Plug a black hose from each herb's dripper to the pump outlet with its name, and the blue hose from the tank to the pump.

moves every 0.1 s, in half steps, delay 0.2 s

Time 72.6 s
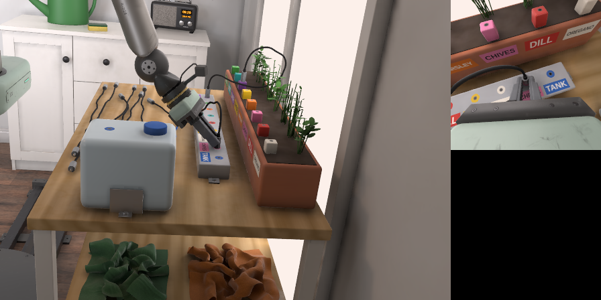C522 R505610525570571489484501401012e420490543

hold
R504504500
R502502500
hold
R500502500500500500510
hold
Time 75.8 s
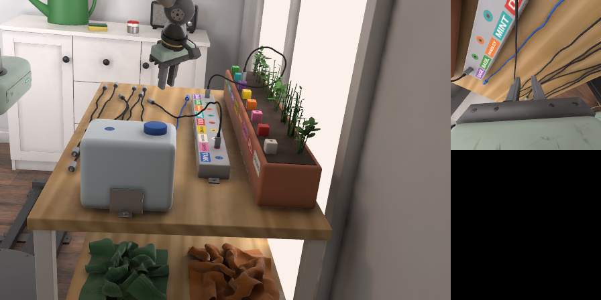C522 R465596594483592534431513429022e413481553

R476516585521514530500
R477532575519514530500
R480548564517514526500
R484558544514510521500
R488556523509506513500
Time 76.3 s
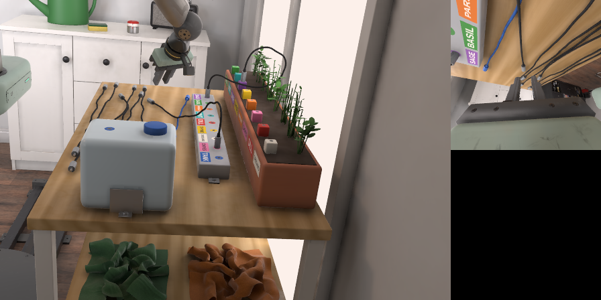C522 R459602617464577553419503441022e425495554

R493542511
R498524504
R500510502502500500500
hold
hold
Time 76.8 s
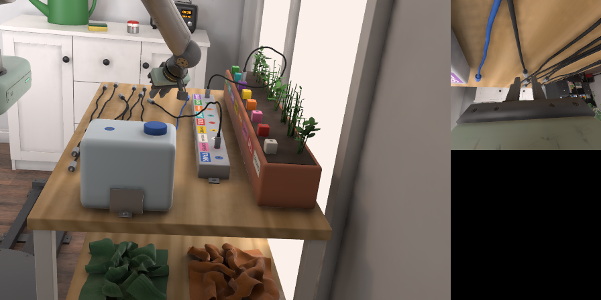C522 R457613622460570559417500444022e431504554

hold
hold
R493506509498500500500
R484512522
R479518530498502498500
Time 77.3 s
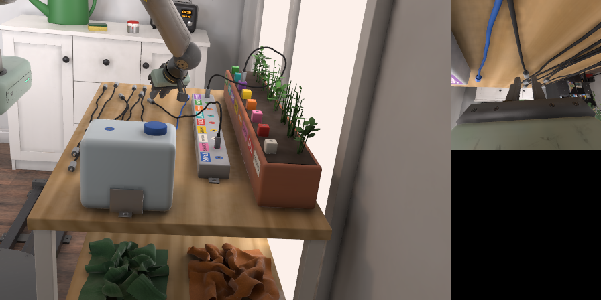C522 R456613623460570559417500444022e431504554

R479524530
R482524522
R491520511
R498510504
R500504502
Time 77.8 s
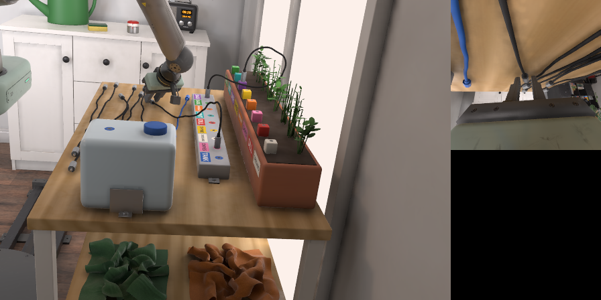C522 R452619629461571559417500445022e432507558

hold
hold
R500500500500500500477
hold
hold
hold
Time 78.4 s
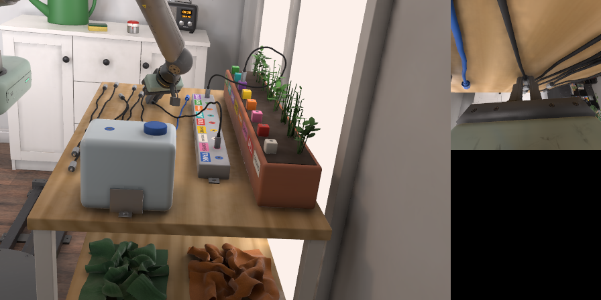C522 R452619629461571559417500445012e433507558

R502492498
R503474494
R510452481498498496500
R519432466493494491500
R527428447488490483500
R533438428485488475500e452434487
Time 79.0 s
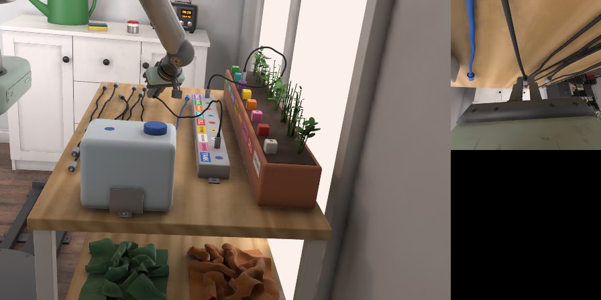C522 R455608624463575555418502442012e428499557

R538450414483486472500
R539458408483484472500
R539460408481484470500
R539462408481484470500
R537462408481484470500
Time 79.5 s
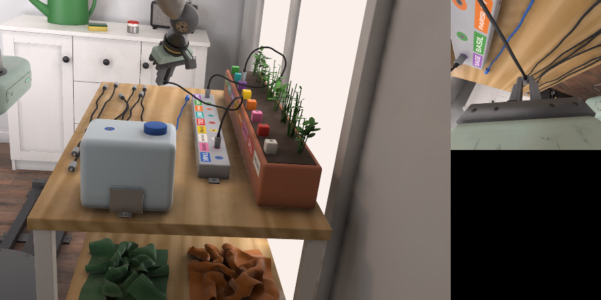C522 R465595600480590538429513431012e415483554

R537464408483486470500
R537464408483486470500
R537464408481486472500
R537462410481486472500
R537462408481484470500
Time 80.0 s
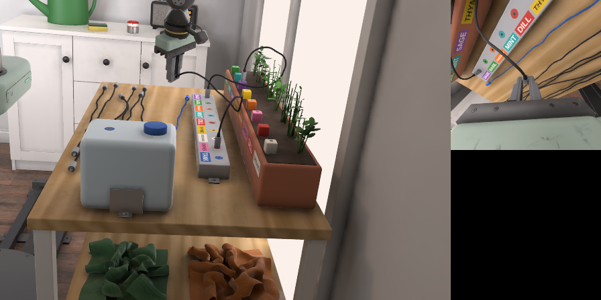C522 R475585574502598520444518419012e403473551

R535464408481484470500
R535466410483486470500
R537466408483486470500
R537464406481486470500
R544468415481486470500
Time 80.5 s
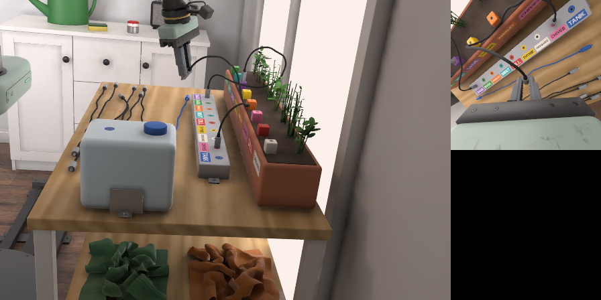C522 R484576551526596507460517410012e394468548

R557474426483486470500
R573486445483486472500
R585498467483486472500
R592506491483486472500
R591512507483486472500
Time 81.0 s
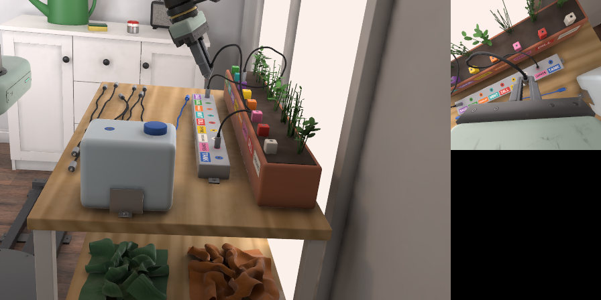C522 R501570534551586497477510403012e396470543

R586520516485488473500
R578530514488490477500
R561540510490492483500
R545544506495496488500
R528540501497498494500
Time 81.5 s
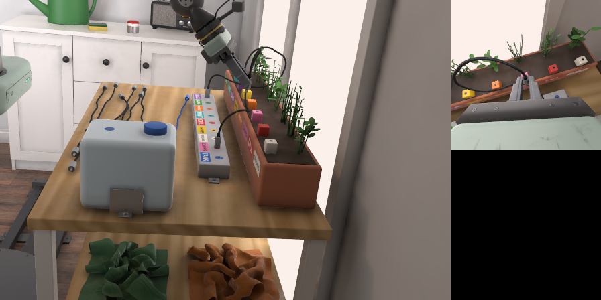C522 R522577535568573493489500401012e411480547

R514528501
R508514501
hold
R500502500
hold
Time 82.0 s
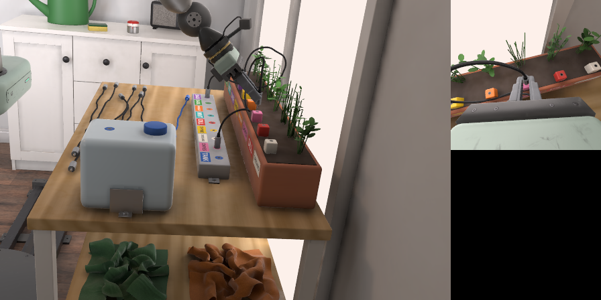C522 R527583535570571493490499400012e416485548

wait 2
R500504500
R500510502500500498500
R500514502
R500512500
R500514498
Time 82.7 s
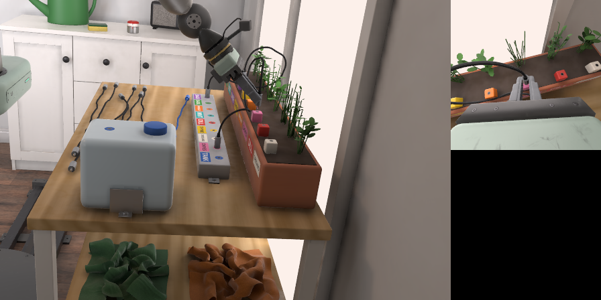C522 R527585536571570493490500400012e417485548

R500518500
R500524500500500504500
R498534500501500508500
R498544500
R498552500501500510500
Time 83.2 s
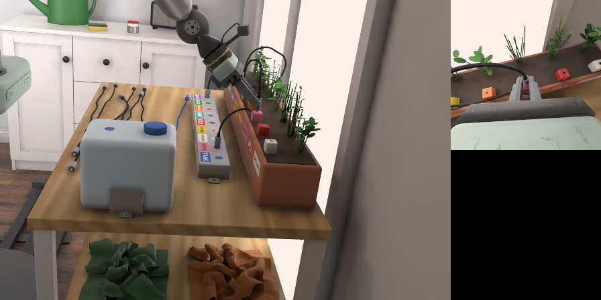C522 R527587536571570493490500400012e418487548

R498554500499500512500
R498552500
R498542500501500512500
R498528500501500508500
R498514500501500506500
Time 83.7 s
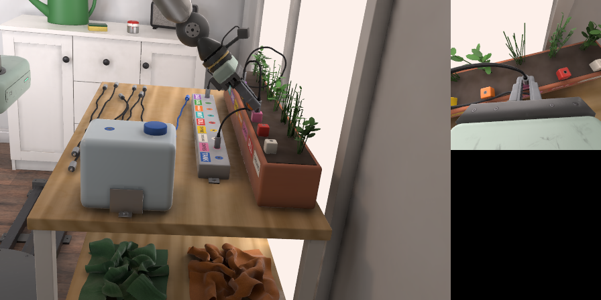C522 R527588536572569492490499400012e419487549

R498502500500500504500
R498498500
R498496500500500502500
hold
hold
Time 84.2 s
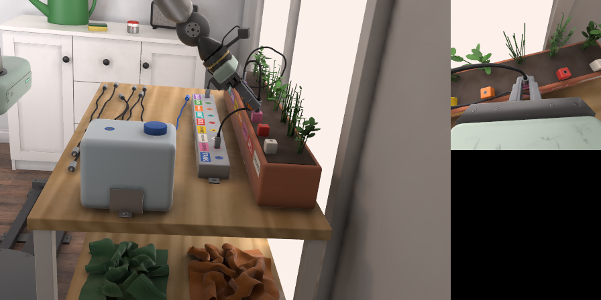C522 R527588536571570493490499400012e418487549

R498496500500500500510
hold
hold
hold
R494494501
R482482502
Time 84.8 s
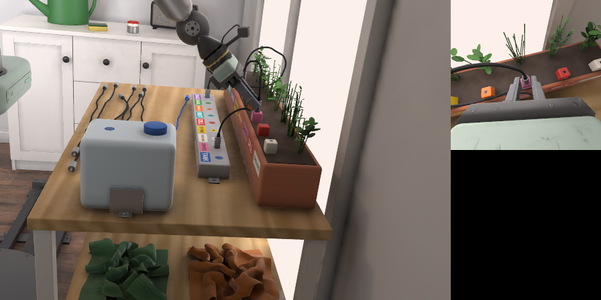C522 R527588536571570492490499400022e418487549

R466470501498498502500
R448464499493492509500
R441466496485484516500
R445476493480480518500
R453486495478478520500
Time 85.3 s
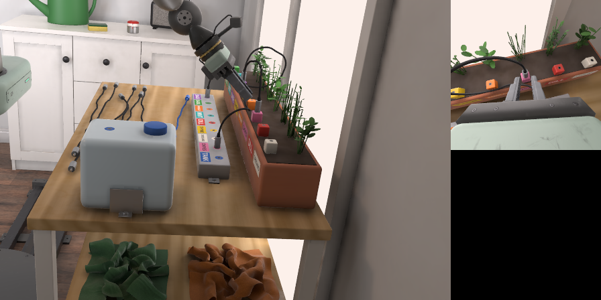C522 R518581536568573493495495400022e409478548

R455488492478478522500
R453490491480478522500
R453492493480476522500e472484483
R453496493478476522500e477488488
R453500495478478522500e482488498
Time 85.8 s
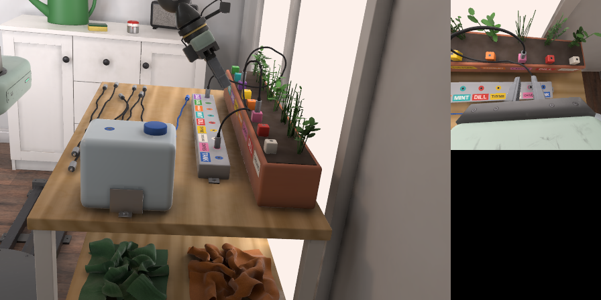C522 R504577534555583490518477405022e400472545

R453504497478478522500
R455508496478478520500
R456514498478478520500
R456516500478478522500
R458518504478476522500
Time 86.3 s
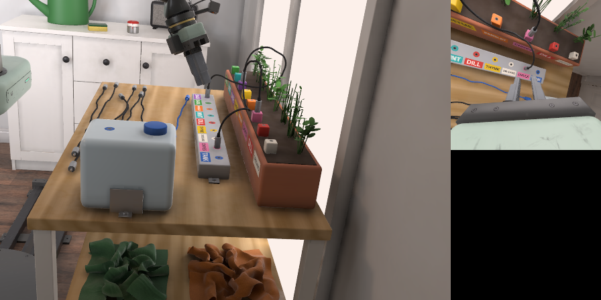C522 R492578533540590483544464418022e396469546

R460522504478476522500
R460524504478478522500
R460526504478478520500
R462526504478478520500
R462526504478478522500
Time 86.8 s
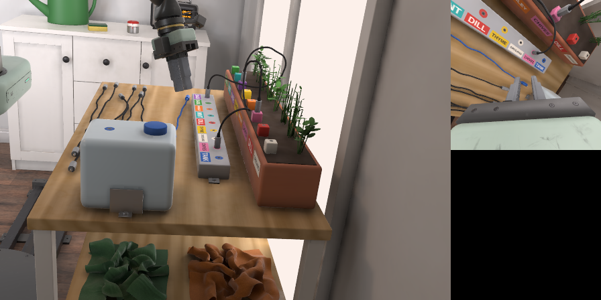C522 R480583534526592471568461438022e397469551

R462524504478478522500
R460524504478476520500
R460524504478476520500
R460526504478478522500
R464526504478478522500
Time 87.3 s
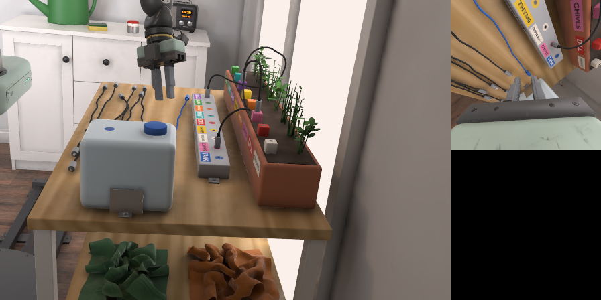C522 R468591535515588455588467466022e400471556

R466528503478478520500
R468532501478478520500
R474536501478478522500
R480540498478478522500
R483542496478478520500
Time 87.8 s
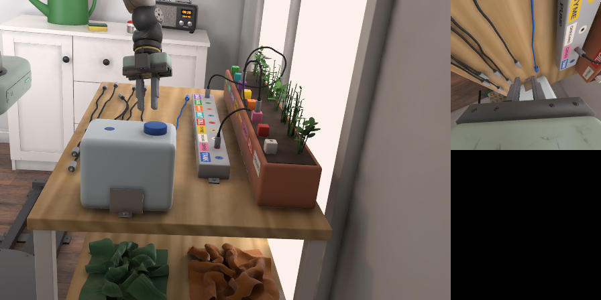C522 R460598535510581441597480489022e407475562

R489544495480478520500e542540516
R495546494484482518500
R499540492489488511500
R499528494
R500518498
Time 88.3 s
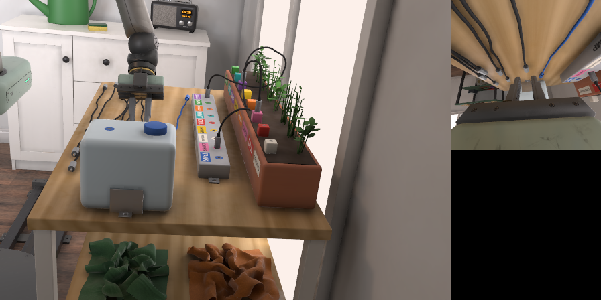C522 R457611534508570429599500511022e418486567

R500508500500500500500
hold
hold
hold
hold
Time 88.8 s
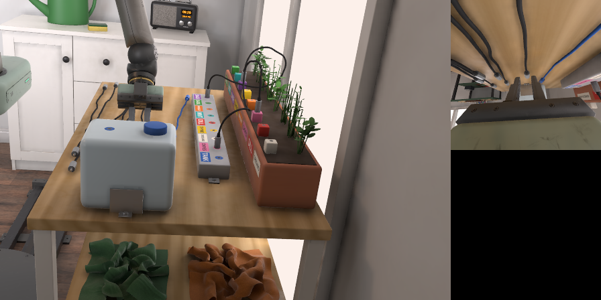C522 R457613534508570429599500512022e420488567

R503506486
R505512471502500500500
R508518461
R508522459502500500500
R505522471
R503520486
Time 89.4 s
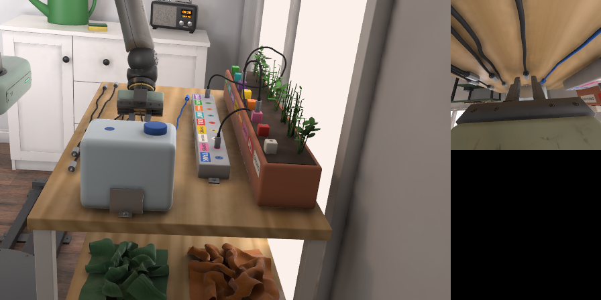C522 R458617526508571430599500511022e422490564

R501512494
hold
hold
hold
R500500502500500500477
hold
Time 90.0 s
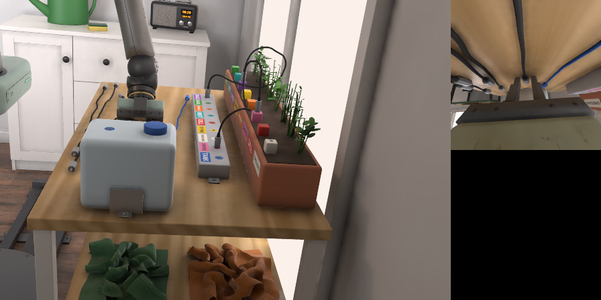C522 R459619524508571430599500512022e424493563

R500500500
hold
R498492502
R499476506
R501460512506506495500
R506454518513514489500
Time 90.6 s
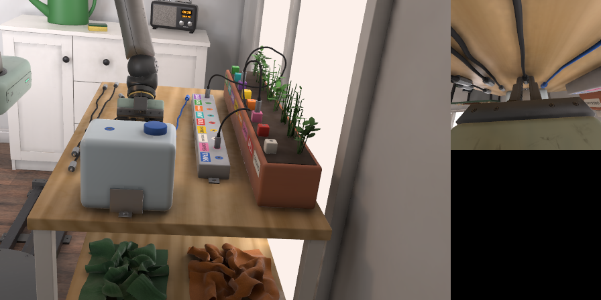C522 R459618524508571430599500511012e422491564

R510456519519520484500
R512462523522522482500
R514466523522522480500
R518472524522522480500
R521476526522522482500
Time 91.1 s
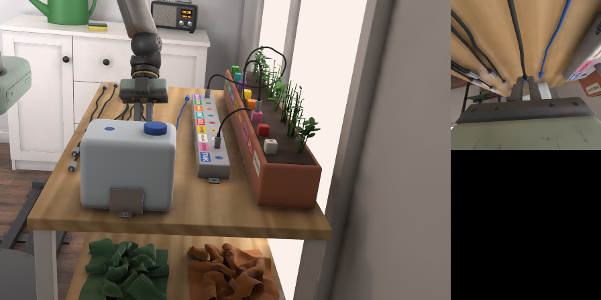C522 R461606530509580441598484493012e412480559

R521480526522522482500
R521484528522522480500
R523486528522522480500
R523486528522520480500
R523488528522520480500
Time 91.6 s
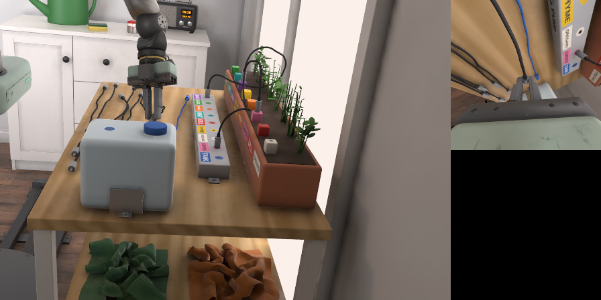C522 R467601537513588455591471470012e406475556

R523488528522522482500
R521488528522522482500
R521488526522522480500
R521486526522522480500
R521488526522522482500
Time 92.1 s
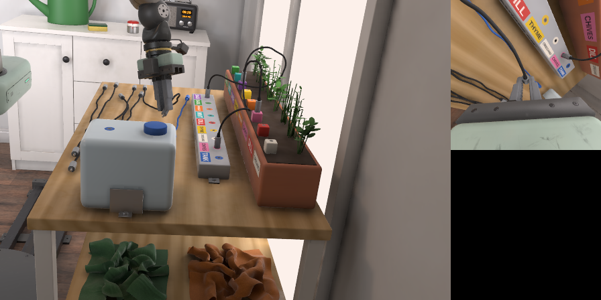C522 R473598544522593470576464446012e403472555

R521488526522522482500
R523490526522520480500
R524492524522520480500
R526494520522522480500
R530496517522522480500
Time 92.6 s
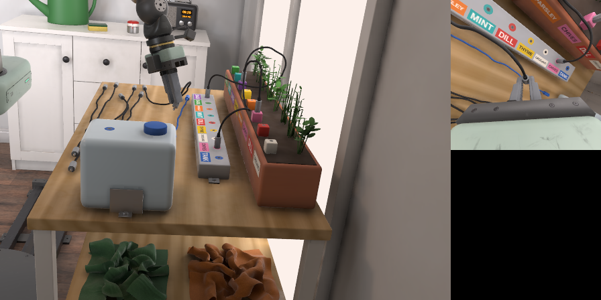C522 R479595552535592484556465425012e400471556

R531498513522522480500
R533502509522522480500
R533504507522522482500
R532506503522522482500
R534510499520522480500
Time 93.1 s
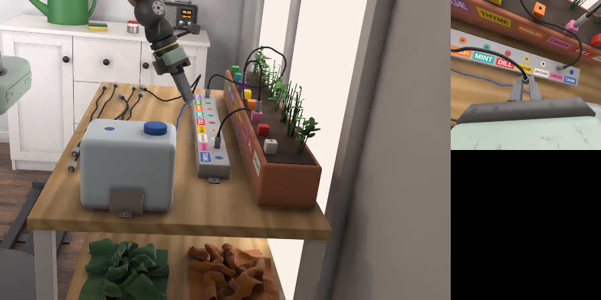C522 R487594555550586494532475409012e403472562

R534512501520522480500
R532514499520522480500e527528546
R528516495522522480500
R526522499520518482500
R526530497515514486500
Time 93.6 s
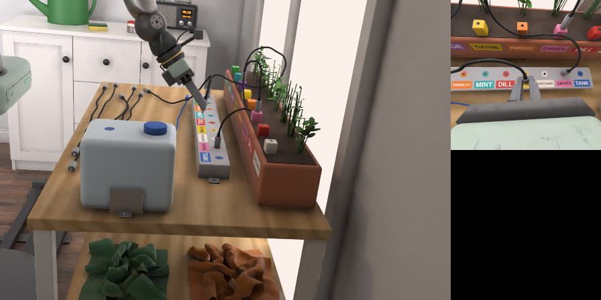C522 R497598555565576498506493400012e410479573

R524530498509510491500
R516524500
R508514501
hold
hold
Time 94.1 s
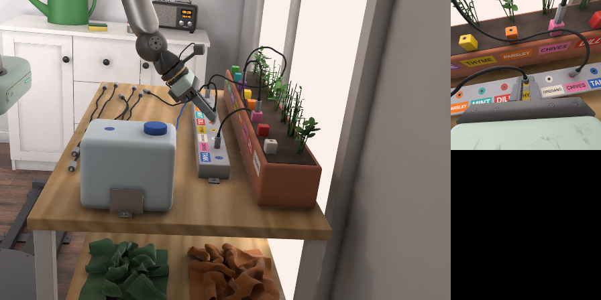C522 R502604555571571499498500400012e417486576

hold
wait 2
R500506498
R500512498502500500500
R500514500
R500512500
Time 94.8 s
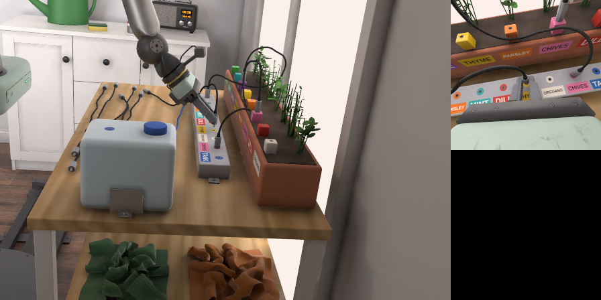C522 R502606555571571499498501400012e418487575

R500514500
R500518500
R498524500500500502500
R498534500499500506500
R500542500499500510500
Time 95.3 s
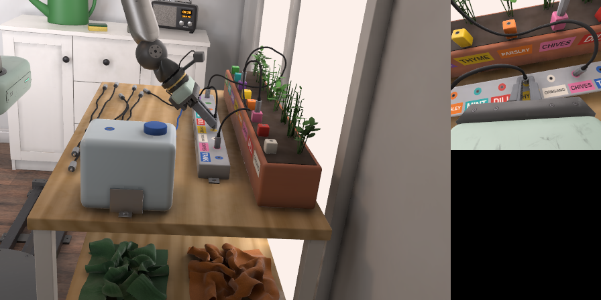C522 R502608555572570500499501400012e420489576

R498552500499500512500
R498554500
R498552500499502512500
R498540500501502512500
R504504500500500500500
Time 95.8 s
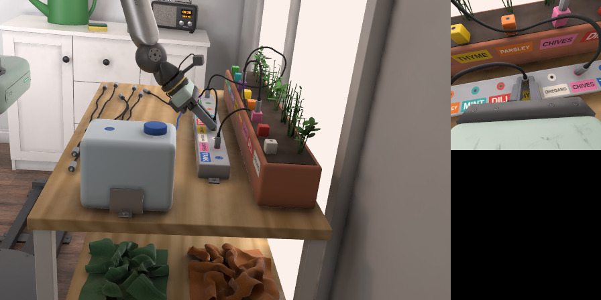C522 R502610555572570499498500400012e421491577

hold
hold
hold
hold
hold
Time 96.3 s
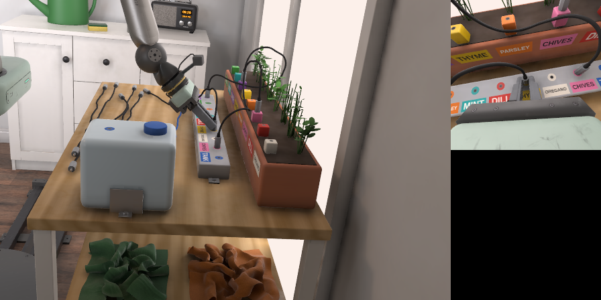C522 R502610555572570499499500400012e420490576

R502502500
R500500500
R500500500500500500510
hold
hold
hold
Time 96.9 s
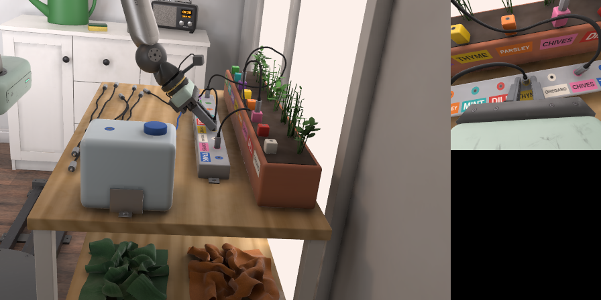C522 R502610555572570499499501400022e420490576

R496496500
R484486500
R468468499500500502500
R452448499503502506500
R440438498507506513500
R438438500512512523500
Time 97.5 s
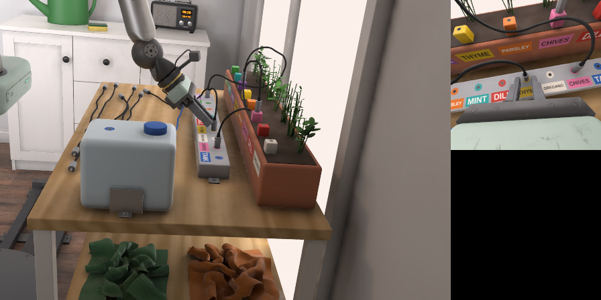C522 R497605555571570499498501400022e414483575

R443446510515514529500
R449462535515514531500
R458480558515514533500
R465494574515514533500
R472504579515516531500
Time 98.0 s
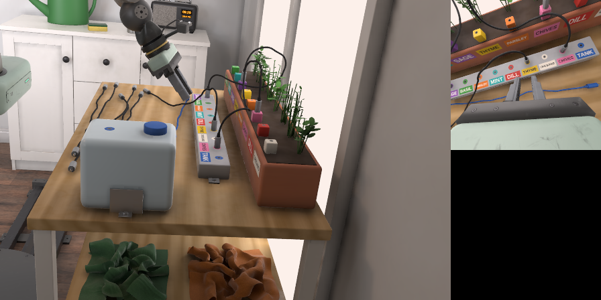C522 R482591560553585502486511402022e396468558

R472510585515516531500
R472510583515514531500
R472508581517514530500
R472508583517514530500
R472510581515514533500
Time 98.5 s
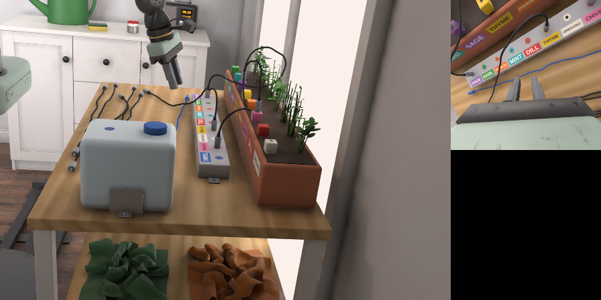C522 R474592581528596509468518407022e400471554

R472508581515514531500
R474508581517514530500e538528498
R474508581517514530500e542532498
R474508579515514531500e540534502
R472508581515514531500
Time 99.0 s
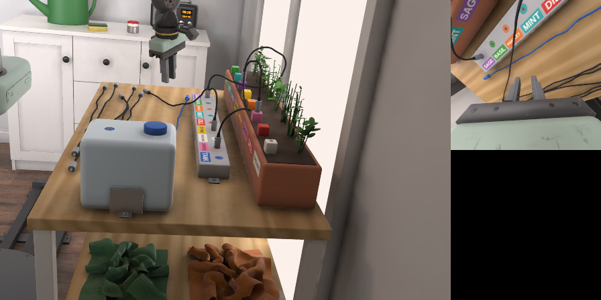C522 R466594604501598522450519416022e410478554

R474508579515514531500
R474508581515514529500
R474508581517514528500
R474508581517516530500
R475514577515516531500
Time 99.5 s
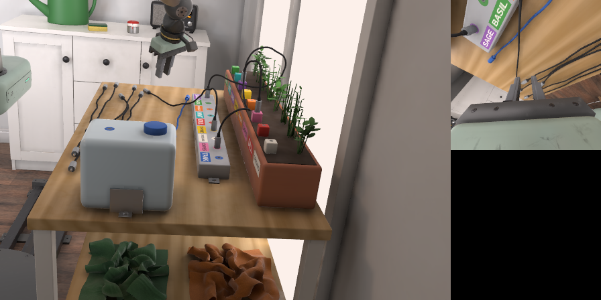C522 R458596629476589538433513427022e420488557

R473522575515514529500
R476540565517514528500
R481552550515514527500e546580495
R487556531510510519500
R492550517505504512500
